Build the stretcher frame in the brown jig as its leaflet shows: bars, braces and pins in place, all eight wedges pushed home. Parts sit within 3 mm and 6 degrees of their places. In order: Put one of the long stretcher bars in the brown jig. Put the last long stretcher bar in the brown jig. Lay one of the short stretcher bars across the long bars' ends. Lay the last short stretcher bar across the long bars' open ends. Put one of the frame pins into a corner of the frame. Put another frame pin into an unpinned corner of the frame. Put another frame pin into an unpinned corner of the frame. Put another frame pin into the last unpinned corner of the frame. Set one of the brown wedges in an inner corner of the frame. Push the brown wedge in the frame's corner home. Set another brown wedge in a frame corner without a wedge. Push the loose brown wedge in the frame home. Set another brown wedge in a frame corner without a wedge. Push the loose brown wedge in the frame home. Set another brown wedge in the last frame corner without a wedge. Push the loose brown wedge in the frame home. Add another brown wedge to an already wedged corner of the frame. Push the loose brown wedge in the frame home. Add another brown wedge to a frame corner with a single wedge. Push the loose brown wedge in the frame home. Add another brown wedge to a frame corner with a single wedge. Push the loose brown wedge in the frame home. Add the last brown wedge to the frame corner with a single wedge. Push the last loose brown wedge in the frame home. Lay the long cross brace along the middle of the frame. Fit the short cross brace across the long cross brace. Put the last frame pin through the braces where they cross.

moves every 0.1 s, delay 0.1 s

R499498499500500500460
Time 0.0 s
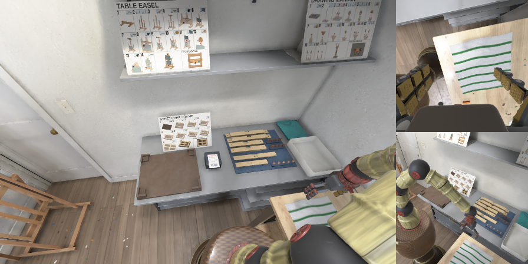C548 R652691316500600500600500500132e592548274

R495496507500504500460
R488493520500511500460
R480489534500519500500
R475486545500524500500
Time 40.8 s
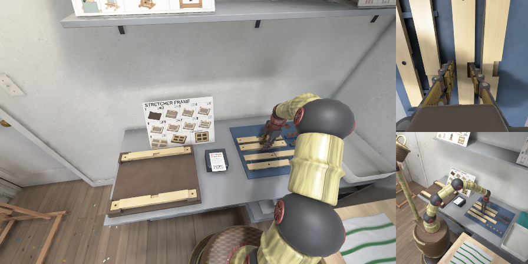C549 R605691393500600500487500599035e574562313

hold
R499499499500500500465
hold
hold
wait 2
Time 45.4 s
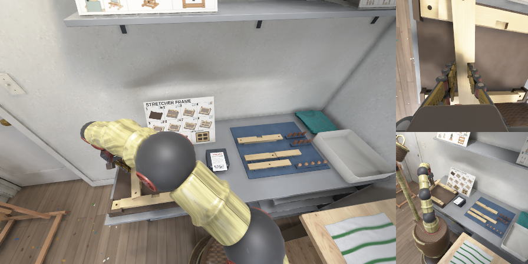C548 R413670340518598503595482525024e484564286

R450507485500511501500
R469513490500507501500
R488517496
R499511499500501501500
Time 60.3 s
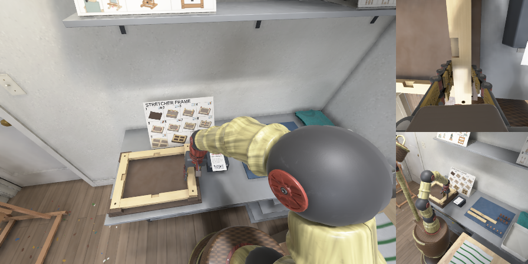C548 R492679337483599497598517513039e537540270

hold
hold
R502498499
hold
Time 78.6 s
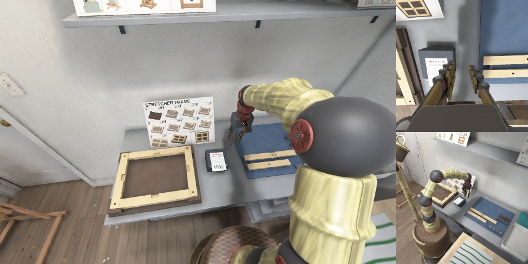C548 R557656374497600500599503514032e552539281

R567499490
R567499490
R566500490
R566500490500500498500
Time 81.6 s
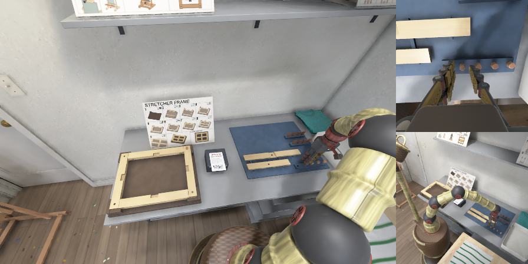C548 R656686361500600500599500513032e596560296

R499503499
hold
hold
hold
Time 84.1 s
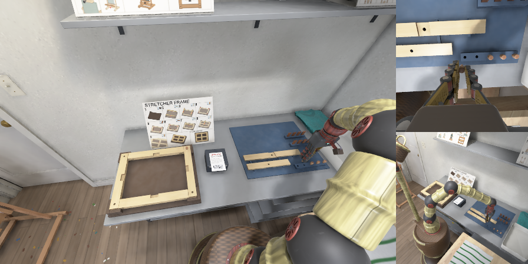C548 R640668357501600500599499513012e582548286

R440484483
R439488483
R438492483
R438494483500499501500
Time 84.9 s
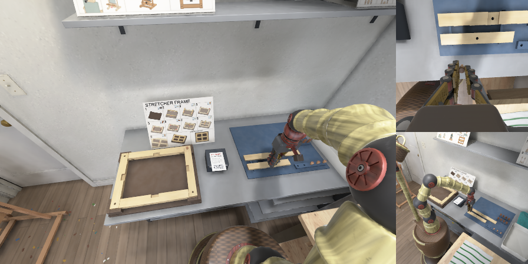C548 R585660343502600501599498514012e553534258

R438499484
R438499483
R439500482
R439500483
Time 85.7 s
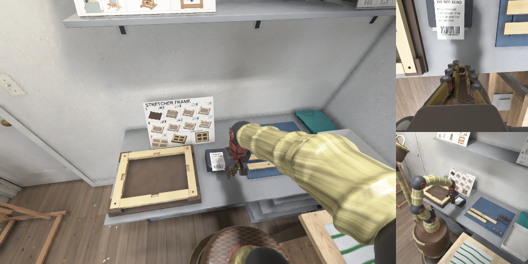C548 R532661329502600501599498514012e549533244

R439507484
R440509483
R444512484
R451515486499499502500
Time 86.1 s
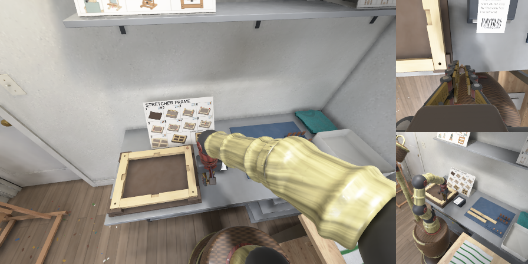C548 R509664323502600500599498514012e547534248

R469519491
R487519496500500502500
R497512498
hold
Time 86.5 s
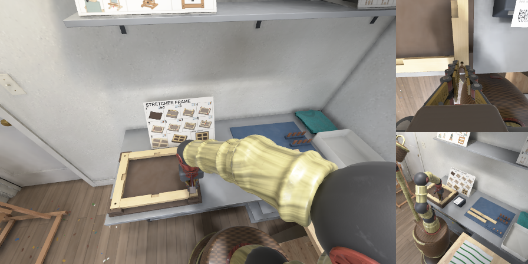C548 R495672319501600500599499515012e542535255

hold
hold
hold
hold
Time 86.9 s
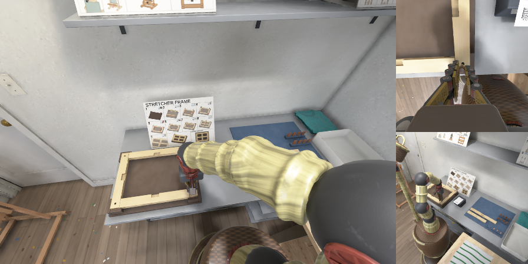C548 R494673319500600500599500515012e541535255

R502499499
R503499499
hold
hold
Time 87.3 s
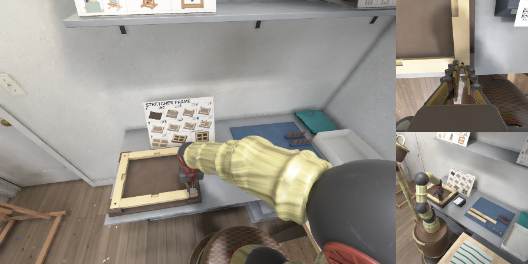C548 R495673319500600500599500515012e541535255

hold
R501503499500500502500
R502508499500500503500
R503509499
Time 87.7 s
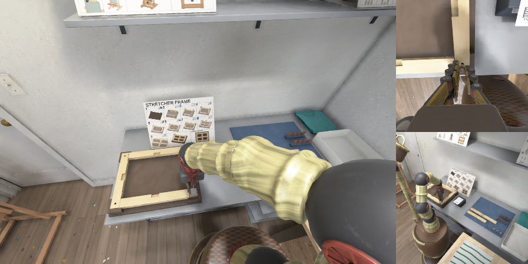C548 R495674319499600500599501515012e541536256

R502506500500500501500
R500506499
R500507498
R501509498
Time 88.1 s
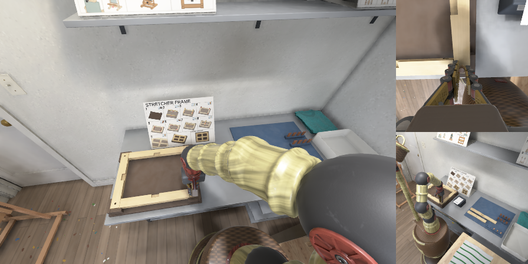C548 R495679319497600499599503515012e540537258

R501508499
R501504500
hold
hold
R501499499500500500520
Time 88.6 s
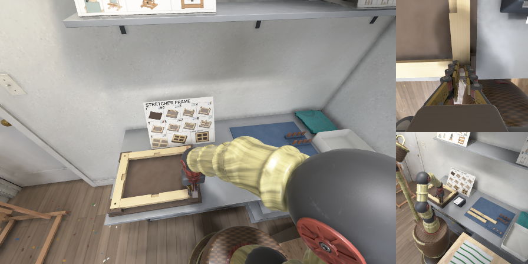C548 R495681319497600499599503515012e539537260

hold
hold
hold
hold
hold
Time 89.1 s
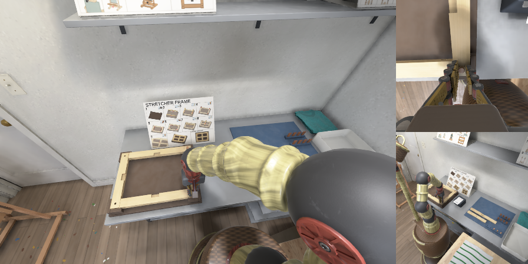C548 R495681319497600499599503515023e539537260

hold
hold
R501497499
R501485499
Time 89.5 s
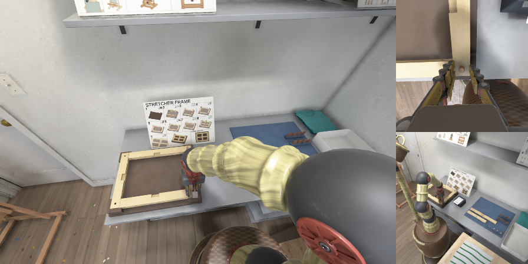C548 R495681319497600499599503515032e539537259

R504472500
R515467504
R529469507
R542470511
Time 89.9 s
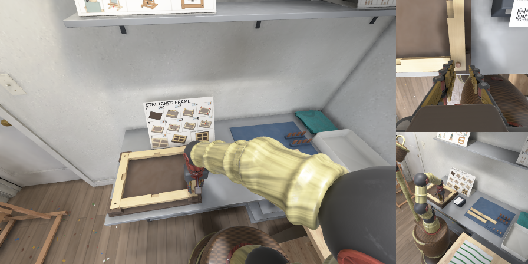C548 R501669320497600500599503515032e545534251

R552473513
R558477514
R560482514
R561487515
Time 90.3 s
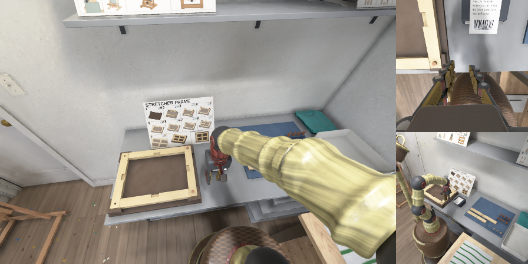C548 R521660326496600499599504515032e549533244

R561490515
R562493515500500497500
R563495515
R563497515
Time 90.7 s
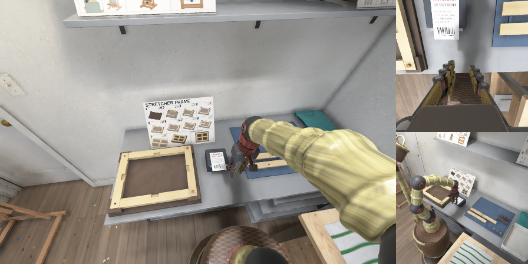C548 R547656333496600499599504515032e549533244

R562499515
R562500514
R563500514
R563499515501501498500
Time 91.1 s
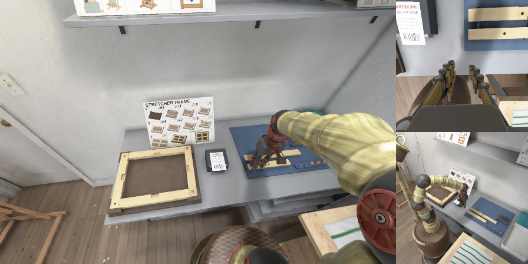C548 R577656340497600499599503515032e552533256

R562500515
R562500514500500497500
R562500515
R562502515
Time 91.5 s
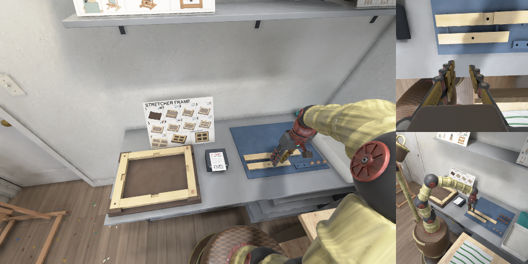C548 R603656347498600499599502514032e561536268

R562504515
R561507515
R561509514
R559514514
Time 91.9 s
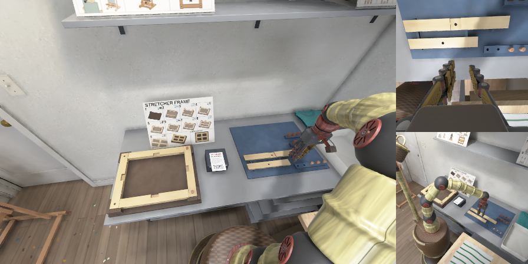C548 R626658353498600499599502514032e571540277

R558518514501501498500
R555525513
R552530512
R547533512
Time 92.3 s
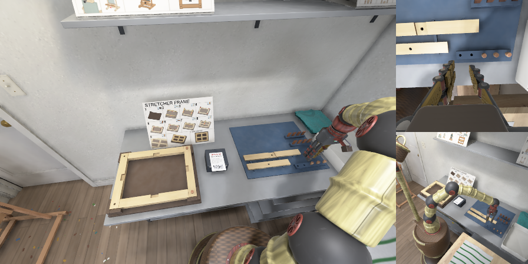C548 R651667359498600499599502513032e587550288

R541533510
R525529506
R510523502501500498500
R501512500
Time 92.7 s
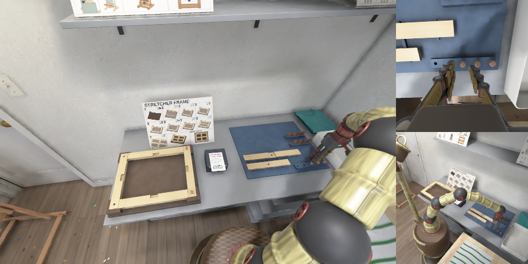C549 R665682362499600499599501513032e600563297

hold
hold
hold
hold
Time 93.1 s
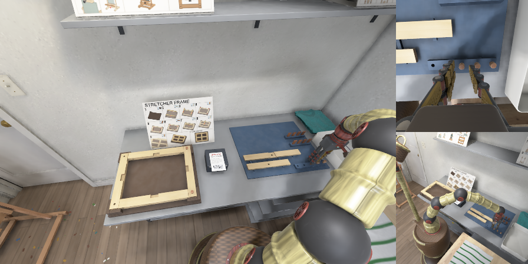C548 R666683363500600500599500513032e601563297

hold
hold
R498498499
hold
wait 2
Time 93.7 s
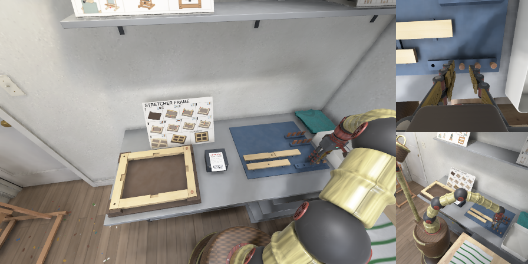C548 R666683363500600500599500513032e601563297

R499504499
R498509498
R498511498
R499508498
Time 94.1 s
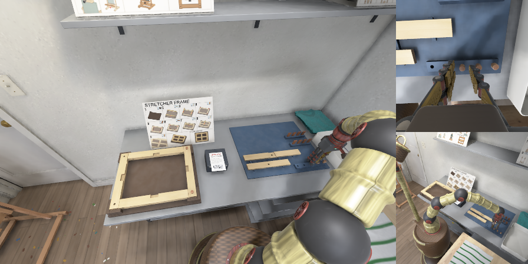C548 R665686362500600500599500513032e601564298

R499504499
R499500499
hold
hold
hold
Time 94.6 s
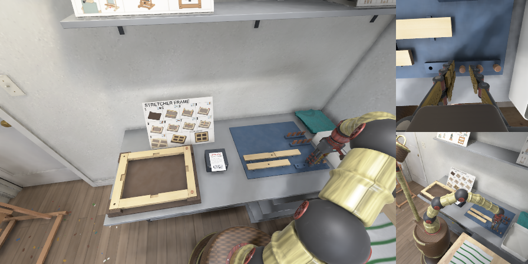C548 R665688362500600500599500513032e602565298

R499498499500500500468
hold
hold
hold
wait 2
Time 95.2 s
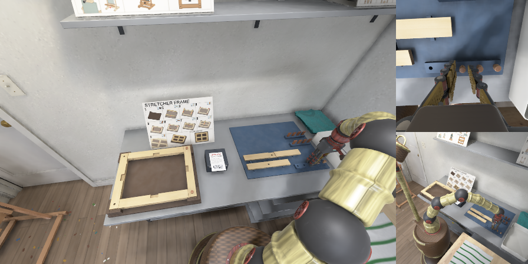C548 R665688362500600500599500513024e602565298

hold
hold
hold
hold
